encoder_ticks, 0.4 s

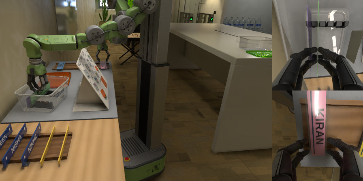R joints 84 -51 74 74 41 -120 -27, 108 -473 901, 0 0 -100, 96 -28 0, 51, tips 18 -33 146, 18 34 146, -18 34 146, -18 -33 146. L joints -9 45 15 29 35 -105 9, 677 94 940, 5 -4 -100, -84 54 -7, 0, tips 19 7 146, 18 -8 147, -18 -8 146, -18 8 146. Torso joints 811. Base. Camera 694 1243 1410, -44 -80 -41, -88 47 3
3009,1471,2885,2895,2515,680,1741,51,18,-33,146,18,34,146,-18,34,146,-18,-33,146,1945,2562,2224,2382,2445,855,2155,0,19,7,146,18,-8,147,-18,-8,146,-18,8,146,811,0,0,2048

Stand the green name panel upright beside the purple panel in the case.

3009,1471,2885,2895,2515,680,1741,51,18,-34,146,18,34,146,-18,34,146,-18,-33,146,1948,2537,2226,2404,2438,885,2137,0,19,-5,141,18,9,139,-18,8,138,-18,-8,138,811,0,0,2048
